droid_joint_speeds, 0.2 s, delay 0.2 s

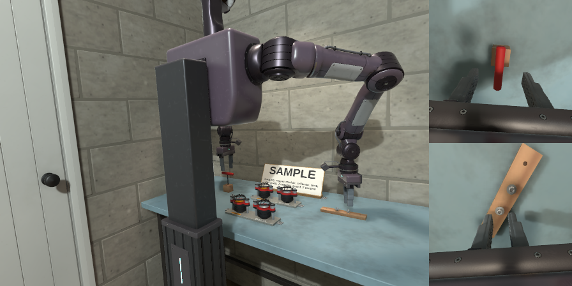R joints 78 48 -121 85 -49 -5 4, 453 -309 57, 0 0 -100, 84 54 0, 22. L joints 81 57 -109 94 -64 -7 37, 457 311 139, 0 0 -100, -100 -1 0, 65. Torso joints 883. Base. Camera -600 -560 439, 74 67 -11, 66 -75 -7

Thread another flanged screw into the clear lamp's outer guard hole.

[-0.10, -0.07, 0.00, -0.10, 0.08, 0.00, -0.02, 0.77, 0.00, 0.00, 0.00, 0.00, 0.00, 0.00, 0.00, 0.41, 0.000, 0.000, 0.000, 0.00]
